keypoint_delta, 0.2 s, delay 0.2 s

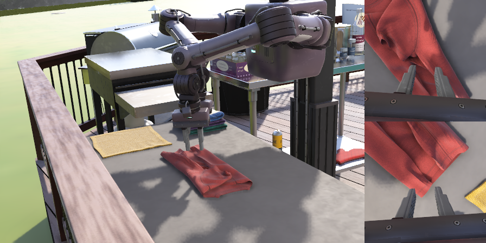R 9 498 1449, -13 99 -6, -95 -10 31, 33. L 6 479 1251, 5 100 3, -98 5 20, 33. Base. Camera 1375, -2 30 95, 100 7 0

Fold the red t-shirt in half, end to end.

R503503501498500494503501507 L471501524503500512505499490 B500500500
